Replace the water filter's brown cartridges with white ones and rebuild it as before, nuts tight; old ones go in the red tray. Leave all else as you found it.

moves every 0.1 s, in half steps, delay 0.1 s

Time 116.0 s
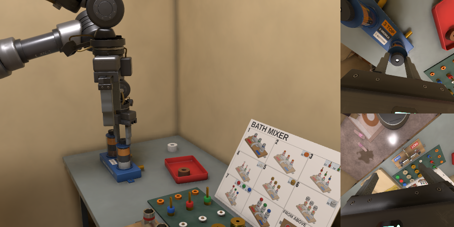C516 R471555428500600500497500600110e419467385 L453625574500600500591500458042e443514527

L500500498500390500500e500500500
L500498500500404500485
L500498500500478500500e504508493
L498500500500560500500
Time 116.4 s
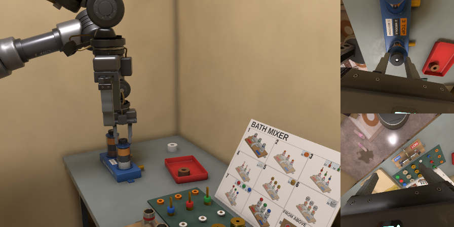C516 R471556428500600500497500600110e419467385 L454625574500600500597500524041e443514527

L500500500500610500500
L500500500500622500500
L500500500500624500500
L500500500500622500500
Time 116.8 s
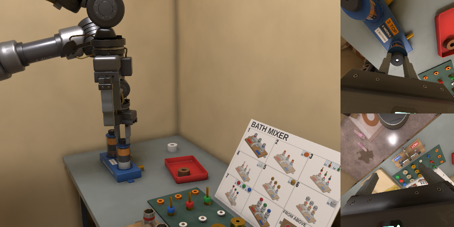C516 R471556428500600500497500600110e419467386 L453624574500600500589500454032e445519524

L500502500500620500500
L500502500500620500500e507524487
L500502500500620500500
L500502500500620500500
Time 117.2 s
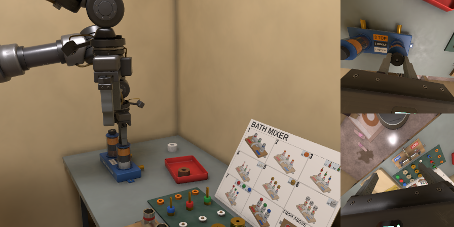C516 R471555428500600500497500600110e419467386 L453625574500600500525500403032e447525521

L500502500500620500500
L500502500500620500500e504522493
L500502500500620500500e500504498
L500502500500620500500
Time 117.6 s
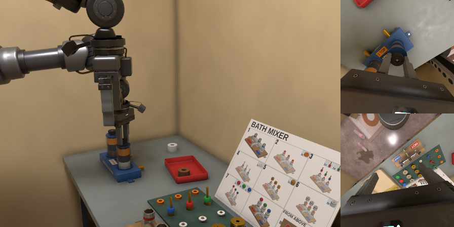C516 R471556428500600500497500600110e419467385 L453625574500600500445500416032e448530518

L500502500500620500500e500500500
L500502500500620500500
L500502500500620500500e500496502
L500502500500620500500
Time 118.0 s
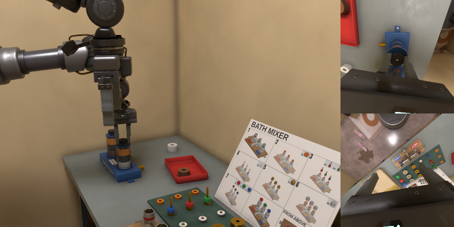C516 R471555428500600500497500600110e419467386 L453625574500600500401500484032e448531518

L500502500500620500500e500496500
L500502500500620500500e500500500
L500502500500620500500
L500502500500614500500e500514498
